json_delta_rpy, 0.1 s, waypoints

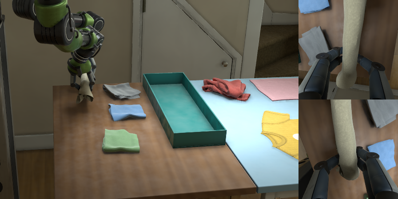R 219 204 79, 22 22 -95, 97 -9 20, 0, tips 0 -11 145, 12 7 147, -12 2 147. L 232 343 79, 17 -26 -95, -98 9 -20, 6, tips 0 15 144, 12 -9 146, -12 -7 145. Base. Camera 127 -1543 788, 18 90 -39, 98 -18 4

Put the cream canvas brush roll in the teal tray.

{"right": {"position": {"x": 21.1, "y": -21.4, "z": 32.6}, "rotation": {"roll": -0.2, "pitch": -4.7, "yaw": 0.8}, "grip": 0.01, "thumb": {"thumb_x": 0.0, "thumb_y": 8.9, "thumb_z": -3.7}, "index": {"index_x": 0.0, "index_y": -8.1, "index_z": -3.6}, "middle": {"middle_x": 0.0, "middle_y": -8.2, "middle_z": -3.9}}, "left": {"position": {"x": 19.4, "y": -20.4, "z": 32.4}, "rotation": {"roll": -0.4, "pitch": -5.0, "yaw": 0.5}, "grip": 0.00, "thumb": {"thumb_x": 0.0, "thumb_y": -6.7, "thumb_z": -2.4}, "index": {"index_x": 0.0, "index_y": 6.9, "index_z": -2.6}, "middle": {"middle_x": 0.0, "middle_y": 3.2, "middle_z": -1.3}}, "base": {"forward": 0.2, "left": 0.0, "turn_left": 0.0}}
